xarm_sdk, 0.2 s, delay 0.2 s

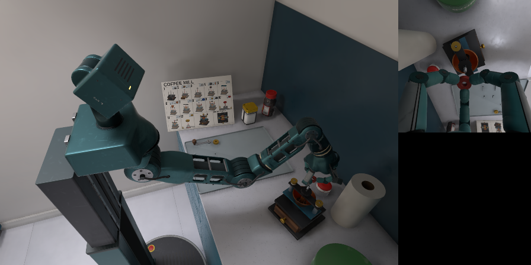R 658 -68 252, 0 0 -100, -84 54 0, 22, tips 0 -20 136, 16 9 135, -17 10 135. Base. Camera 181 -501 991, 11 72 -68, 98 -19 -4
arm.set_servo_cartesian([657.8, -68.4, 251.6, -179.9, 0.1, -122.5])
arm.set_gripper_position(124)
arm.move_thumb(0.0, -19.6, 135.8)
arm.move_index(16.0, 9.2, 135.4)
arm.move_middle(-16.5, 9.5, 135.3)
base.move(0.0, 0.0, 0.0)

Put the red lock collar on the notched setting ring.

arm.set_servo_cartesian([656.0, -67.2, 221.7, -179.7, -0.4, -122.5])
arm.set_gripper_position(40)
arm.move_thumb(0.0, -15.7, 132.8)
arm.move_index(10.0, 3.2, 131.3)
arm.move_middle(-11.5, 3.5, 131.1)
